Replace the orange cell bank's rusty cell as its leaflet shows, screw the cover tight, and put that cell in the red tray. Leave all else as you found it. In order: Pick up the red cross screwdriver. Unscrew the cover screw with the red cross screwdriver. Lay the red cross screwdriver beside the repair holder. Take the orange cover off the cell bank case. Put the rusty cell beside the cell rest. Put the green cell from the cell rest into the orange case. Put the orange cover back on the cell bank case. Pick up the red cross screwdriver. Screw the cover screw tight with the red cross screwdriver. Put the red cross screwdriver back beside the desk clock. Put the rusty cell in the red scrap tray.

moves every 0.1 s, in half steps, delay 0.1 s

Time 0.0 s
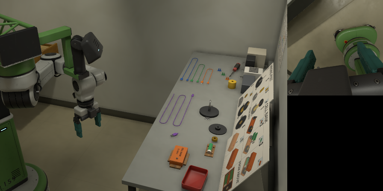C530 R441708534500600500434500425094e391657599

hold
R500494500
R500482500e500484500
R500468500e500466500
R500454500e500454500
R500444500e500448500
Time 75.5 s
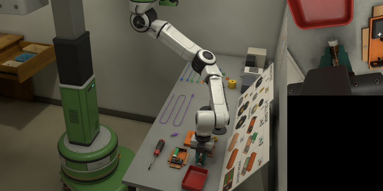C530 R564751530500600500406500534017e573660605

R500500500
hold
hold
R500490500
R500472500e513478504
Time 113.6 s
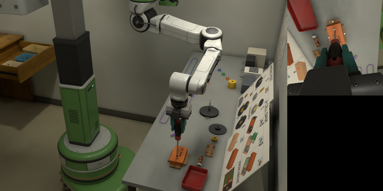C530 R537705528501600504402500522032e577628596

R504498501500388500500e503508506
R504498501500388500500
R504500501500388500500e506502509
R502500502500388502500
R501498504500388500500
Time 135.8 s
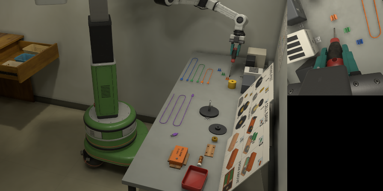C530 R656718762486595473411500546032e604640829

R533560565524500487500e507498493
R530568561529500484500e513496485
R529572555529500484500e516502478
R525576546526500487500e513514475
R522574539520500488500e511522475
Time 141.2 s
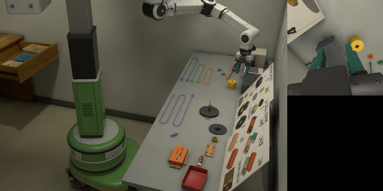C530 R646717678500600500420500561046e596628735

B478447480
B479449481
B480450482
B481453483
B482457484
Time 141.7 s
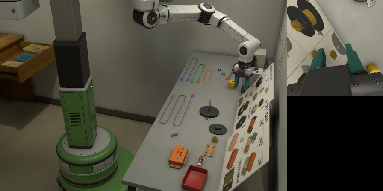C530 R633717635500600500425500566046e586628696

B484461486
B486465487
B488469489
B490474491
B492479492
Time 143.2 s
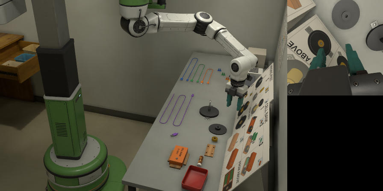C530 R611720590500600500426500567043e578629659

R425522411500482500500e515514440
R425522409500482500500e514516434
R425522409500482500500e512518426
R425522409500482500500e509522421
R427522408498482500500e505522420
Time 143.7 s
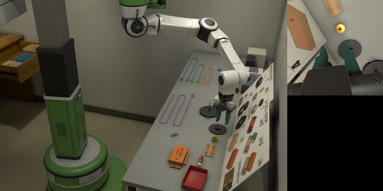C530 R592726567500600501416500554036e581634641

R427520406498484500500
R427522408500484500500
R427522410500482500500
R430520416500482500500e487524413
R438516425498486500500e486514419
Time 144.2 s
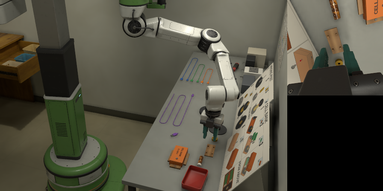C530 R573731543500600500408500540036e580640619

R446514433498490500500
R457514447500492500500
R465514458
R479516474
R489516488
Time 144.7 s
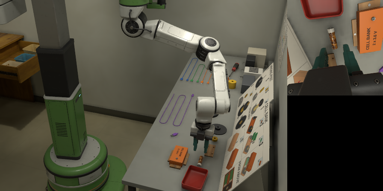C530 R563736530500600501406500535036e576644605

R497512496
hold
hold
hold
R504514499
R506532497
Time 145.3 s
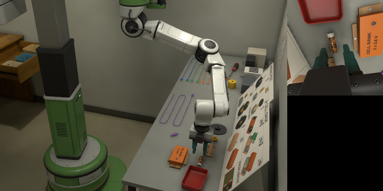C530 R562737530500600500406500535036e575646604

R507548496
R507552496
R504546499498500498500e489524494
R500534500e493514493
R500518500
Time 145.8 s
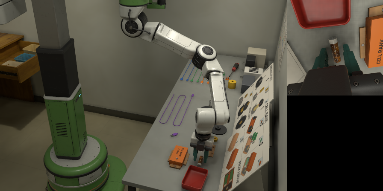C530 R564749529500600500406500535036e572653602

hold
hold
R500498500500500500464
hold
hold
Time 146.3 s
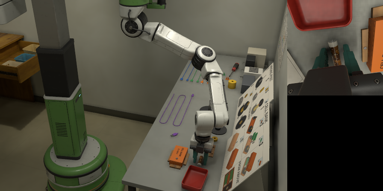C530 R564751529500600499406501535033e572653602

hold
hold
hold
hold
hold
R500480500
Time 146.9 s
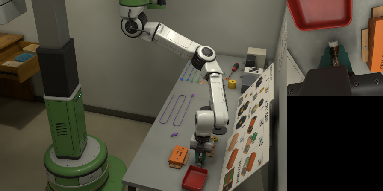C530 R564751529500600499406501535017e572653602

R497460496
R491436477
R485426456
R476444431e486472440
R472472418e470488422
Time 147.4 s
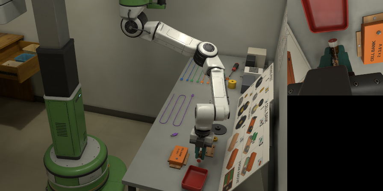C530 R561737521500600499406500535017e572646596

R472492420e463500424
R477498433e466504439
R484500452e473504456
R489500465
R495498483
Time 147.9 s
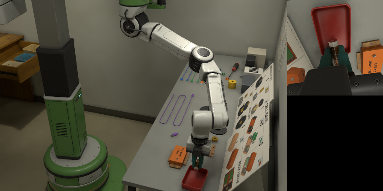C530 R556736505500600500406500535017e564647582

hold
hold
hold
R497510494
R493522487
R491534483
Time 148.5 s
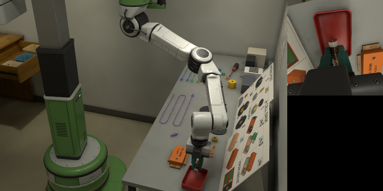C530 R555737504500600500406500535017e562648579

R493538485500500500500
R495540493
R497536496
R500532500
R500524500500500500500
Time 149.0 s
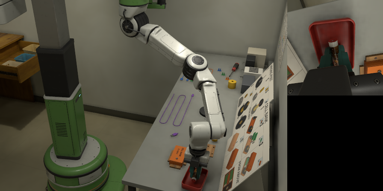C530 R554747501500600500406500535017e557655576

R500514500
hold
hold
hold
R500500500500500500515
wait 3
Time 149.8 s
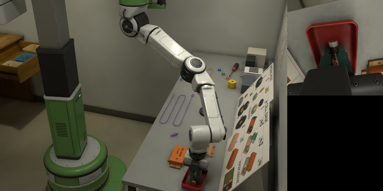C530 R554750501500600500406500535017e556656576

hold
hold
hold
hold
R500492500
R500478500
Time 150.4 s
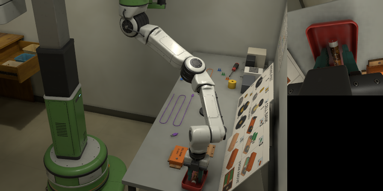C530 R554750501500600500406500535032e556656576

R500458500e519470504
R498440500e526460507
R500424500500500500540e528454509
R500414502500500500540e529452511
R500412500500500500540e524452509
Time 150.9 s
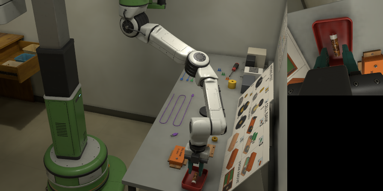C530 R554736501500600500406500535032e563645578

R498416500502500502540e520454508
R498430500502500502540e516458507
R500450500500500500540
R500470500
hold
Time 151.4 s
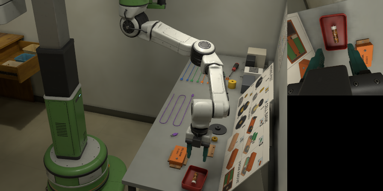C530 R554718501500600500406500535062e566637580

hold
hold
hold
hold
hold
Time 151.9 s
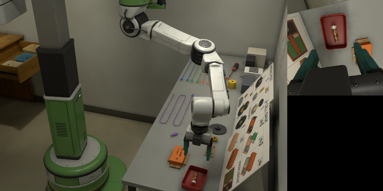C530 R554717501500600500406500535080e566636580

hold
hold
hold
hold
hold
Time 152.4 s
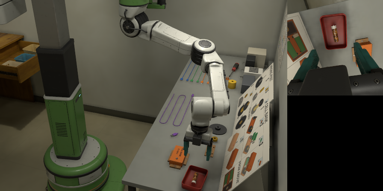C530 R554717501500600500406500535080e566636580

done
